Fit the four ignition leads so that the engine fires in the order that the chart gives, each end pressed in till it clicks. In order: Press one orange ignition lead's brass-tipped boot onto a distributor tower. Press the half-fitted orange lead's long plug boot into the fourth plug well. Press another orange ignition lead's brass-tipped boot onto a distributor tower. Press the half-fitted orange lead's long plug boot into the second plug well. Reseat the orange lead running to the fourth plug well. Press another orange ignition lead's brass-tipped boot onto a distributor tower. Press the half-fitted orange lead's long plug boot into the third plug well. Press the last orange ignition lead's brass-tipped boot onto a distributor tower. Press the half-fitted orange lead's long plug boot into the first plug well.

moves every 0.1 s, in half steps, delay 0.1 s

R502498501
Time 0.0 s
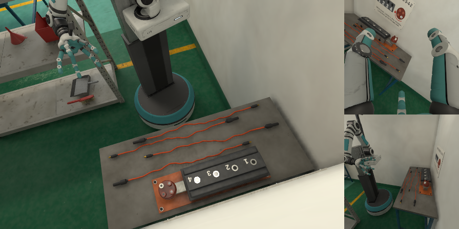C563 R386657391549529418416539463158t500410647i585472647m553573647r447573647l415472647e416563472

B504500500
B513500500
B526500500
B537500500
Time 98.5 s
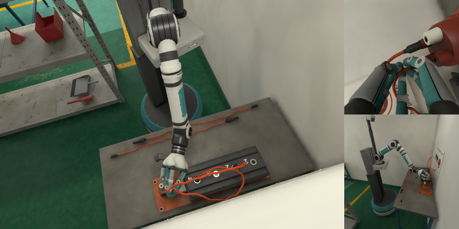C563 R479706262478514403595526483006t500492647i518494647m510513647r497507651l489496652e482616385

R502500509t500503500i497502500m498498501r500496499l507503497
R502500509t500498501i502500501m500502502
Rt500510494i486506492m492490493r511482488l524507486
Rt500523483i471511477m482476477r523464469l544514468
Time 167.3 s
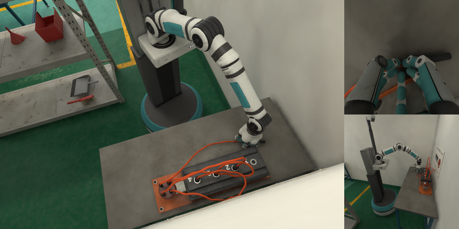C563 R574752328501600499523499403025t500481646i518493645m513518647r488516647l482494646e520632394

Rm499498501
Ri499500501l497500501
Ri496500500
Rm499499500l497499501
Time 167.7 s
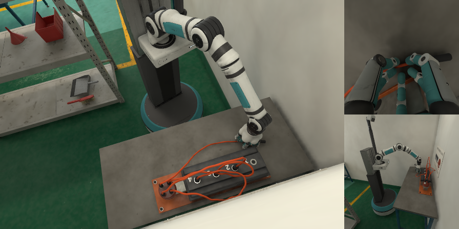C563 R574752328501600499523499403026t500479647i524494647m513518647r488517646l481494646e520632394

hold
Rl498499501
R496492501498498499500t500497500i501499500m501502500r498503500l495499501
R492474500495492496500t500494500i505498500m504505500r496505500l491497501
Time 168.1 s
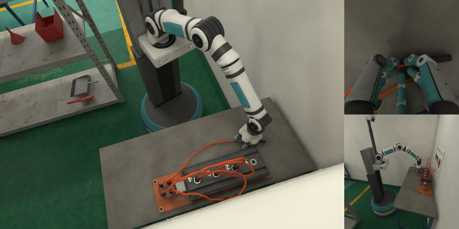C563 R574752328501600499523499403026t500479647i521494646m512517647r488517646l480494646e520631394

R488452499489484493500t500493500i506498500m504505500r496506500
R486424498482472489500m503504500l496499500
R487404496475464487500r498505501l500500499
R488406497469458485500
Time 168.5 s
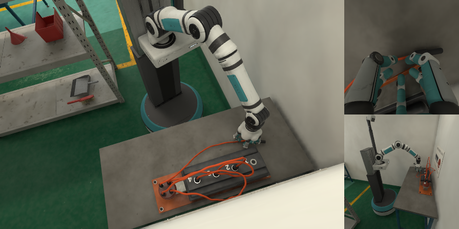C563 R572742327507599491535489407038t500472647i526492646m516521647r484521646l472491647e516620398

R491426493468458489500r500501500l501500500
R497464489473466493500
R501494488482476497500
hold
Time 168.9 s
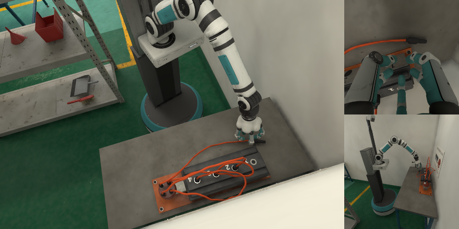C563 R571727325521594473558466426040t500472647i527491646m516522647r484523647l473491647e509606406

R498500499498498499500
hold
hold
R501510504506510500500
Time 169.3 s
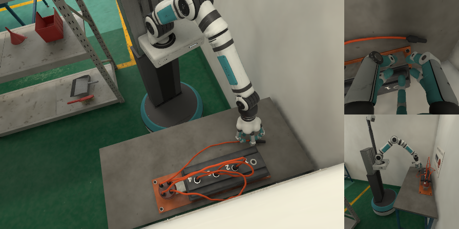C563 R572727324522593471562463430040t500472647i527491646m516522647r484523646l473491647e509606406

R504524509515520500500
R505532512520530501500
R505530512522536502500
R505528512522542504500
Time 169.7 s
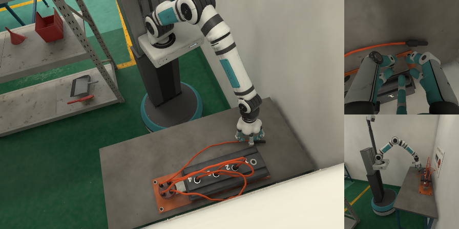C563 R573733326517596478548473417040t500472647i527491646m516522647r484523646l473491647e513611403

R503528511522544504500
R503530511521544506500
R504532509521546508500
R506542510518544509500
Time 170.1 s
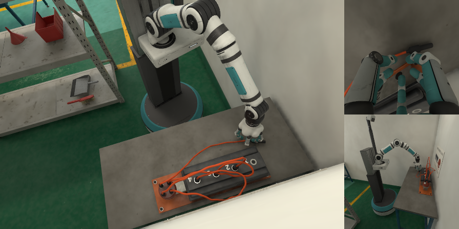C563 R574739328508599489522488403040t500472647i527491646m516522647r484523646l473491647e516618400

R504550509516540509500
R500544506511524505500
R499532504
R498522501
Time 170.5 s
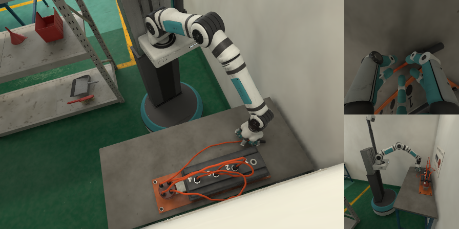C563 R575750330500600500494500400040t500472647i527491646m516522647r484523646l473491647e521630395

R498516501t500502500i499500500m499499500r500499500l502501500
R498508499t500505500i495501500m497496500r503496500l506502500
Rt500509500i492503500m495493500r505493500l509503500
Rt500505500i491503500m497496500r506491500l506502500
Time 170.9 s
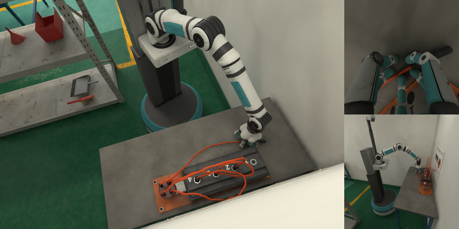C563 R575754330501600500495500400035t500475647i524492647m515521647r485521647l476492647e521632395

Rt500505500i495502500m497495500r503496500l506502500
Rt500501499i499501499m499499499r501499499l502500499
Rt500508497i491503495m493491495r506492495l511503495
R498498501t500515492i480507488m487482488r512483488l521507487
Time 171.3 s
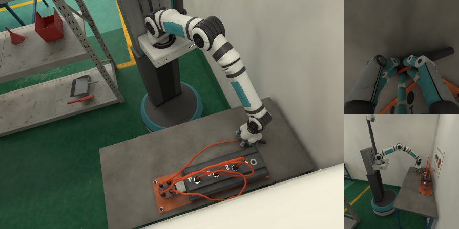C563 R575754330501600500495500400024t500480647i519494647m512516647r489516647l482494647e521632395

Rt500521487i471509480m482475479r517476480l529510479
Rt500495503i504500502m501503502r499503502l496500502
Rt500496503i497504499m496497498r504497498l505504498
Rt500506496i483510488m486485487r513484487l519509486
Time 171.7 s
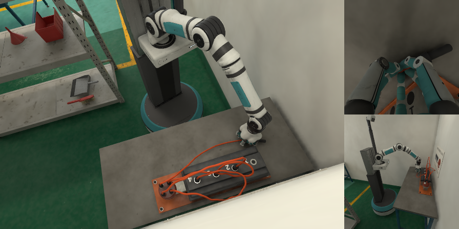C563 R575754330501600500495500400012t500490642i513492644m511512645r490513645l487493645e521632395

Rt500521485i469514473m478472472r521471472l532514472
Rt500522483i467514469m476471468r522470468l534514468
Rt500494504i502503501m498501500r502500500l500503500
Rt500504498i488508492m489488491r511487490l513508491
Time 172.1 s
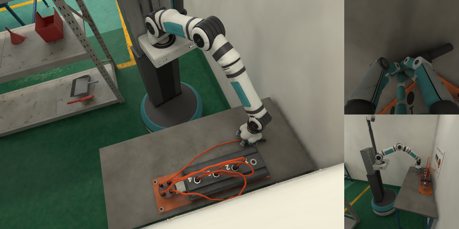C563 R575754330501600500495500400008t500492641i510493643m510510644r491510644l490494643e521632395

Rt500514490i475512478m481477478r519476477l526513477
Rt500520485i468515470m477471469r522471469l532515469
Rm477472470
hold
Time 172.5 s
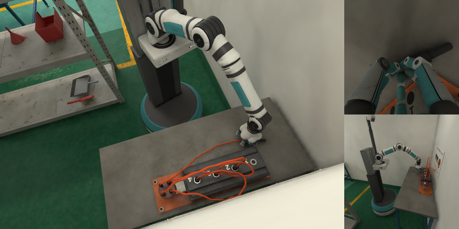C563 R575754330501600500495500400008t500492641i510493643m510510644r491511644l490494644e521632395

Rt500518486
hold
hold
hold
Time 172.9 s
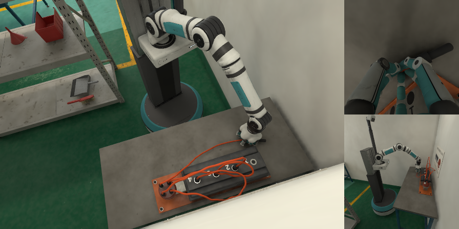C563 R575754330501600500495500400008t500493641i510493643m510510644r491511644l490494644e521632395

R498468501493494502500
R498436501484486504500
R495414503475478508500
R491412502468470512500
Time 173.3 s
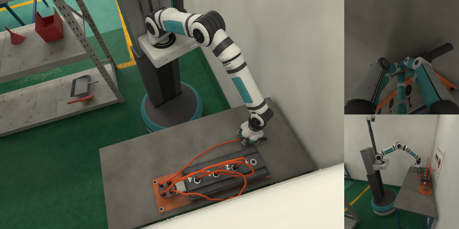C563 R575747330499600494500494400008t500493641i510493643m510510644r491511644l490494644e521626398

R492418500463464515500
R490428497462460517500l531514470
R490436497464458517500
R489440495464456517500
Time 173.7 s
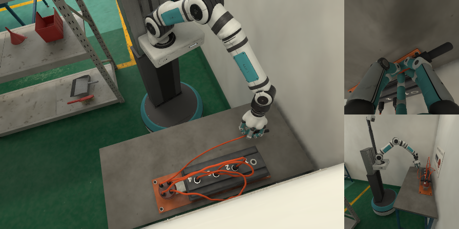C563 R573729329495594467528470409008t500493641i510493643m510510644r491511644l490494644e518610409

R488444492466456518500
R486448490468456520500
R487452488469456523500
R489454487468456524500
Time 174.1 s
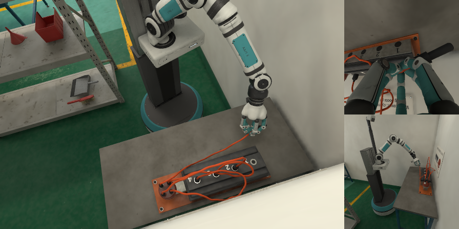C563 R571717327498582442561455434008t500493641i510493643m509511644r491511644l491494644e514601416

R488456484467458528500
R488460482466462532500
R489464478464466532500
R490468475462468533500
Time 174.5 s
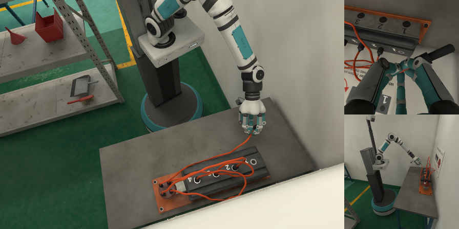C563 R569706322505563423588461473008t500493641i510493643m509511644r490510644l491494644e511596420

R489474472460470533500
R490478468458472532500
R494480463455472529500
R498484456452474524500
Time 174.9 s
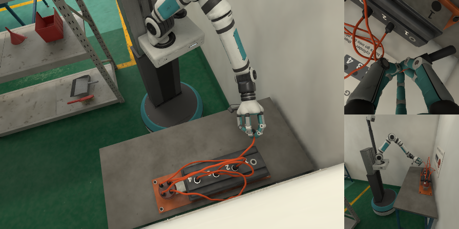C563 R568701316510542410598478500008t500493641i510494643m509511644r490510644l491493644e512598418

R503492443452476516500
R506502431456478511500
R508510432463484506500
R510512442473490501500
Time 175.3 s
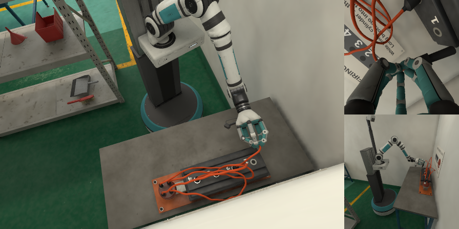C563 R570699303523512403597496523008t500493641i510494643m509511644r490510645l491493644e515608407

R505508468
R498500491496498499500
hold
hold
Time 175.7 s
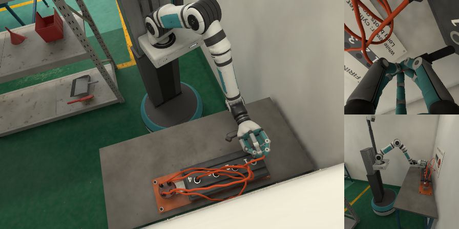C563 R571700295528500404596500528008t500493641i510494643m508511644r490510645l491493644e516617401

hold
hold
hold
R498504501493500504500
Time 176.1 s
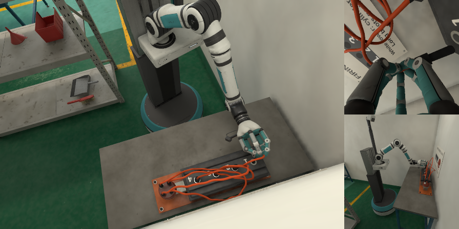C563 R571700295528500404596500528008t500493641i510494643m508511644r490510645l491493644e516617401

R497510503485500508500
R497512503485500510500
R496510501487500509500
R496508501
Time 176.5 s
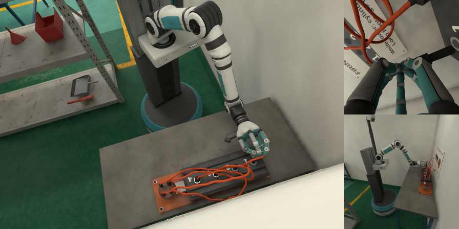C563 R571702296528494404596507528008t500493641i510494643m508511644r489510645l491493644e518621399

R498506501
R498504501
R498506501
R498508499
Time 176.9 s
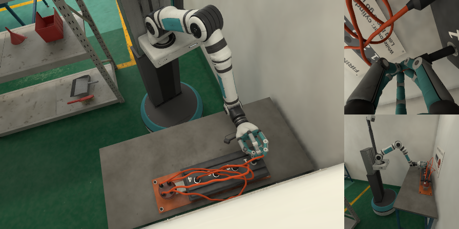C563 R571704296528492404596510528008t500493641i510494643m508511644r489510645l491493644e519623398

R498510499
R496506501
hold
hold
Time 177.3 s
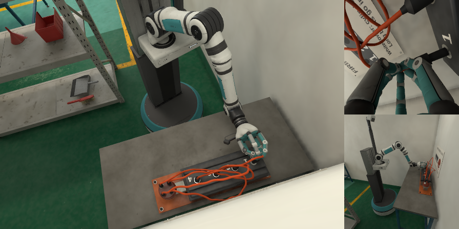C563 R571707296528492404596510528008t500493641i510494643m508511644r489510645l491493644e519625397

hold
hold
R498510499
R498524501
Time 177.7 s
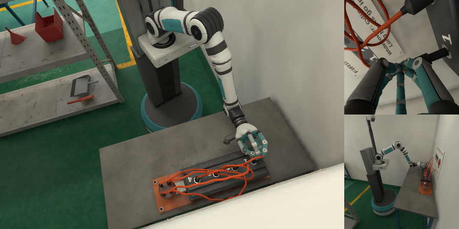C563 R571706296528492404596510528008t500493641i510494643m508511644r489510645l491493644e519625397

R498528501
R496530501
R496530501
R495536503
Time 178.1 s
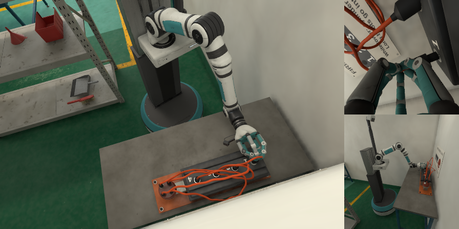C563 R571711295528490405596510527008t500493641i509494643m508511644r489510645l491493644e521630395

R497542503
R498538501
R495528503
hold
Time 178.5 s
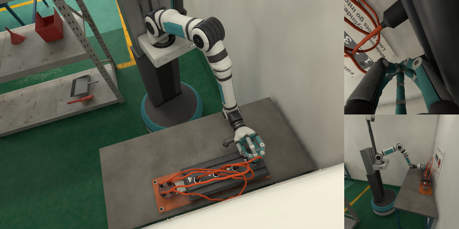C563 R571715295528490405596510527008t500493641i509493643m507511644r489510645l491493644e521633394

R496516501
R495506503
R495500503
R495494503
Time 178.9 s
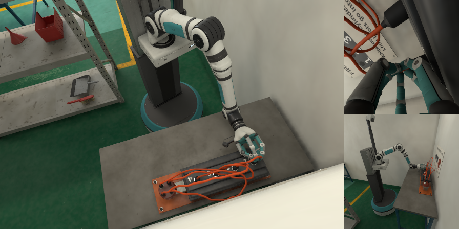C563 R572715295528491405596510528008t500493641i509494643m507511644r489510645l491493644e521632394

hold
R495496503
hold
hold
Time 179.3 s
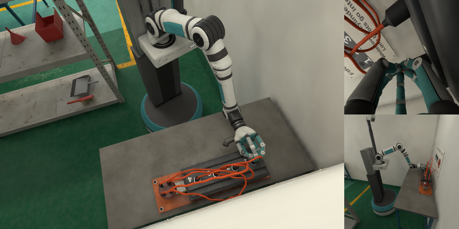C563 R571714295528492404596510528008t500493641i509494643m508511644r489510645l491493644e521631395

Ri470513472m480472472l530515471
Rt500511492i478510481m485479481r519478479l522512480
Rt500497501i496504496m496493495r508494494l505505495
Rt500487505i509500503m504505502r500506501l491500502
Rt500485506i512500503m505507503r499507501l488500503
Rt500486506i512501503m505506503r499507501l488500503
R498500501t500494502i510501502m505504502l491501502
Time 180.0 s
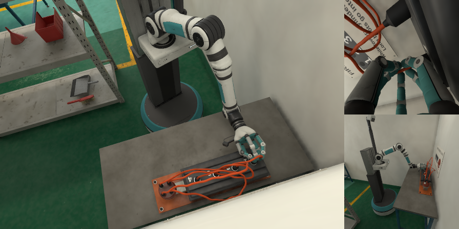C563 R571714295528492404596510528019t500484644i515493645m510515645r489515646l485493645e521631395

Ri508501502m501501501r499501501l497500501
Rt500501500l501500500
Rm499499499r500499500
hold
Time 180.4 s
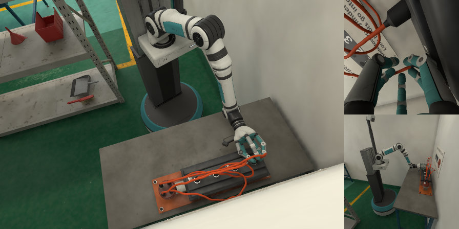C563 R571714296528492404596510527029t500478646i520493646m513518647r487518647l478493647e521631395

hold
R488498528507498504500t500498500i509501502m501502500r499501500l499500500
R476496558514498508500t500494500i513500502m503505500r497504500l495499500
R455482573516498511500t500494500i509499501m504505500r496505500
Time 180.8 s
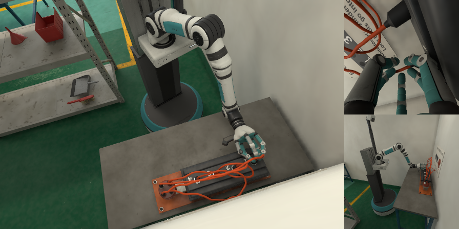C563 R570714300529496404595511529029t500478647i525494647m513518646r487518647l479493647e520625398

R432472575518500511500t500499500i497499499m501501500r499501500l499500500
R409468566520504510500t500498500i497498499m502502500r498502500l498499500
R394466552523508508500t500495500i499498499m503504500r497504500l495498500
R384466537521512506500t500491500i505497499m505507500r495507500l491497500
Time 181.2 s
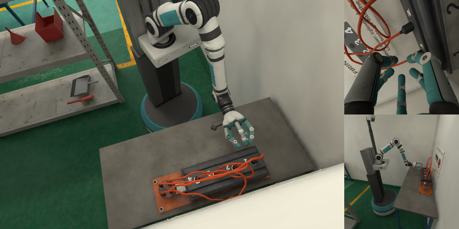C563 R556710314528510405594514530036t500474647i528492647m515521646r485521647l475492647e513610404

R379468525520514503500t500489500i509497500m506509500r493509500l489496500
R377470518518516503500t500489500i511496500m507510500r493510500l489496500
R376472514516520500500t500489500i512496500m507510500r493510500l489496500
R378474508515522500500t500489500i512496500m507510500r493510500l488496500
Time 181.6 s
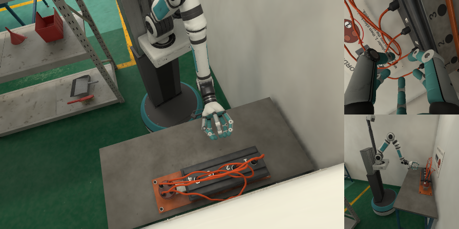C563 R531704320519525405596514523058t500462647i535489647m521530646r478530647l465488647e497594413

R377476503513522499500
R375478501511524497500
R375478501509524496500
R378480500507524496500
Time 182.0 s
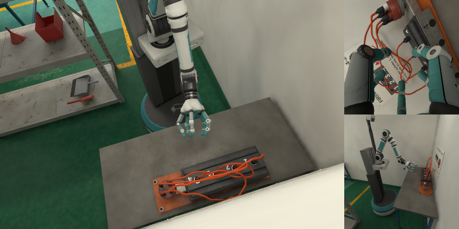C563 R500699321502536407599510506081t500451647i546485647m528539646r472539647l454485647e481584422

R376482497507526496500
R377482493505528495500
R377482493505528495500
R377484493505526497500
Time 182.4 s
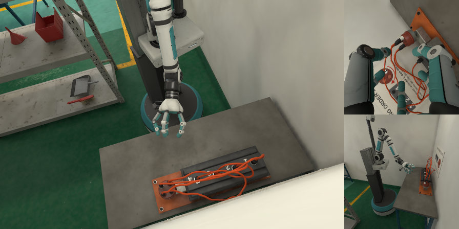C563 R476695320488540409599507490082t500451647i547485647m528540646r471540647l453485647e474582427

R378486491503526497500
R377488489501526496500
R379488487501526496500
R383490489501524496500
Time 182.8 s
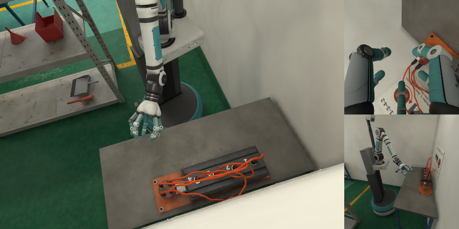C563 R448693318472543414596505471082t500451647i547485647m528540646r471540647l453485647e468581428

R391492491501522496500
R411494492501518498500
R434494492500514500500
R466498497500508500500
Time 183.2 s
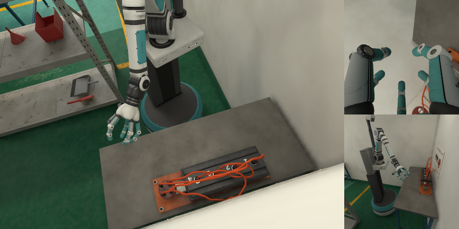C563 R422691315459545420590502456082t500451647i547485647m528540646r471540647l453484647e461583425

R490498499
hold
hold
hold
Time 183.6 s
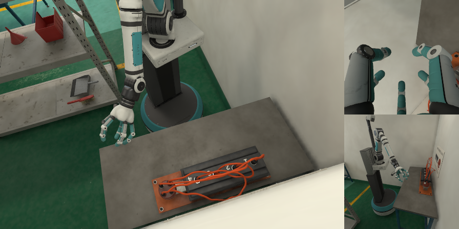C563 R420691315458545421589502454082t500451647i547485647m528540646r471540647l453484647e461583425

hold
R501498502
R503500503
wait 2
R499498502
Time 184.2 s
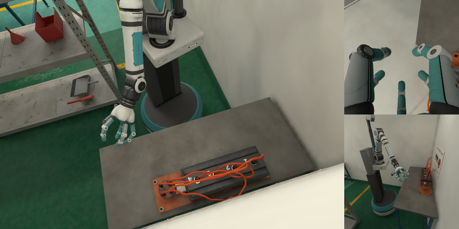C563 R420691315458545421589503454082t500451647i547485647m528540646r471540647l453484647e461583425

hold
hold
hold
hold
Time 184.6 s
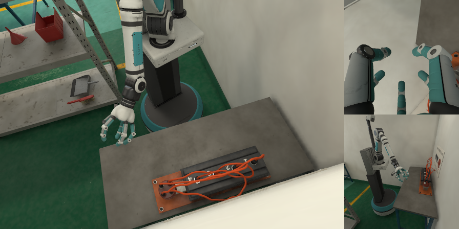C563 R420691315458545421589502454082t500451647i547485647m528540646r471540647l453484647e461583425

hold
hold
